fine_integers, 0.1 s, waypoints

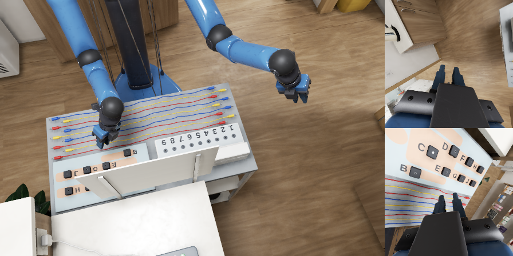R 591 -182 146, 15 -38 -91, 56 -73 39, 21. L 670 541 362, 17 52 -84, -51 -68 -52, 21. Base. Camera 1074 27 1248, -39 12 -91, 24 97 3
59110,-18174,14586,25880,8429,325,2073,67046,54059,36213,-24555,7436,-169,2105,0,0,0

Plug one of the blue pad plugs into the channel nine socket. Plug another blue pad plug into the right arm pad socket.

58592,-19712,13780,24373,10054,-741,2073,67212,47944,32079,-23266,9221,992,2105,55,-17,-2
